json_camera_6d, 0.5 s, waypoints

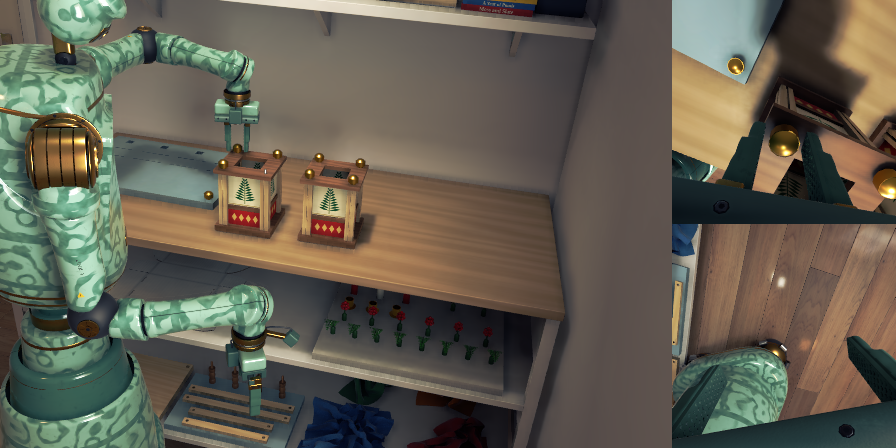R -179 340 1358, -6 88 47, 29 46 -84, 110. L -261 -206 1751, -6 88 47, 100 5 4, 35. Base. Camera 1625, 6 -88 -47
{"right": {"position": [-0.179, 0.340, 1.358], "rotation": [0.954, -0.086, 0.287, 0.294, 0.463, -0.836], "gripper": 0.110}, "left": {"position": [-0.261, -0.206, 1.751], "rotation": [-0.013, -0.472, 0.881, 0.998, 0.050, 0.041], "gripper": 0.035}, "base": [0.000, 0.000, 0.000]}

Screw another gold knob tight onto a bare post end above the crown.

{"right": {"position": [-0.179, 0.340, 1.358], "rotation": [0.954, -0.086, 0.287, 0.294, 0.463, -0.836], "gripper": 0.110}, "left": {"position": [-0.261, -0.206, 1.751], "rotation": [0.158, -0.456, 0.876, 0.985, 0.130, -0.110], "gripper": 0.017}, "base": [0.000, 0.000, 0.000]}
